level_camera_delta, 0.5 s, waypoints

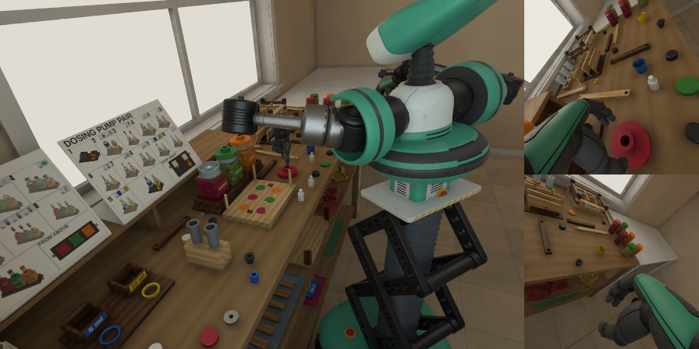R 509 462 1367, 1 100 0, -25 0 97, 32, tips 16 23 125, 23 70 126, 6 70 126, -10 40 66, -22 39 60. L 42 592 1191, 1 100 -1, 8 -2 -100, 61, tips 15 -9 124, 23 -85 125, 6 -84 125, -10 -40 66, -21 -39 60. Base. Camera 670, -5 48 87, 99 10 0

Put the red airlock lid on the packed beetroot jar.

R500500500500500500499t500500500i500500500r500500500l500500499 L500511500501500501493t500495500i500504500m500504500r500500500l500500500 B500500500
